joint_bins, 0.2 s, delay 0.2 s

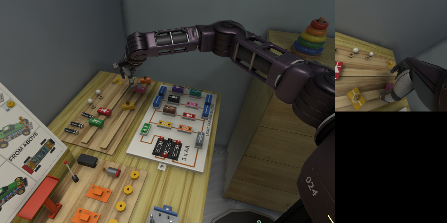R joints 92 71 -96 80 56 -75 74, 521 -513 106, 0 0 -100, 51 -86 0, 37, tips 12 5 104, 13 73 106, 5 36 62, -8 34 55, -18 33 50. Torso joints 567. Base. Camera 416 133 568, -6 -71 -70, -100 6 2

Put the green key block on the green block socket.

124 120 130 129 130 139 117 116 128 128 128 128 128 128 128 128 128 128 128 128 128 128 128 128 128 128 128
